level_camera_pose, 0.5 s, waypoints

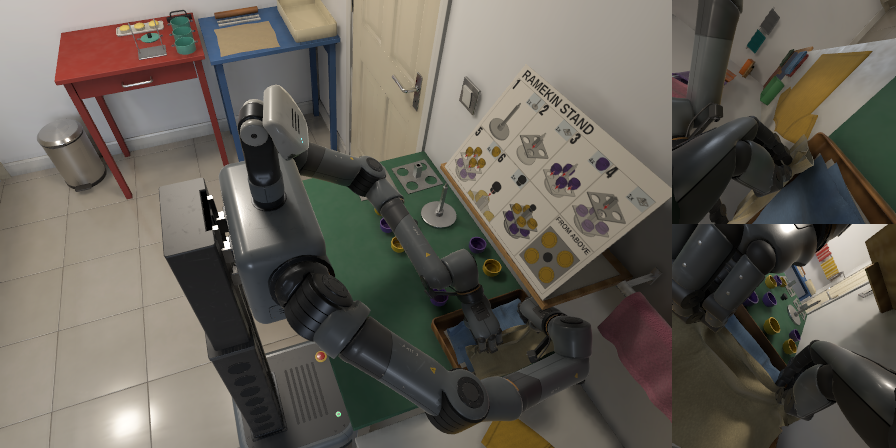R 499 1058 542, 30 94 17, -35 -6 94, 0, tips 17 45 121, 24 57 124, 6 56 123, -13 52 121. L 355 1065 487, 24 97 -9, -33 17 93, 0, tips 16 -44 121, 24 -57 124, 6 -58 124, -13 -52 121. Base. Camera 1148, -1 77 64, 100 1 0
R625764386530594517465494594000t500500500i500500500m500500500r500500500 L589766372524597491467517593000t500500500i500500500m500500500r500500500 B500500500

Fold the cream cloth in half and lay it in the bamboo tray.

R622770394527596510465500594000t504520490i499485494m500495498 L586772380517598497466509594000t505478489i499516493m500508496r500499500
